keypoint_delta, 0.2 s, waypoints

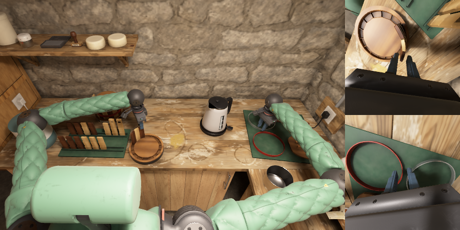R 557 891 804, 0 100 0, -36 0 93, 26. L -186 825 757, 0 100 0, -43 0 90, 22. Base. Camera 1873, 0 70 71, 100 0 0

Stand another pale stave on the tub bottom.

R500500500 L484477495489500491512500507 B500501500
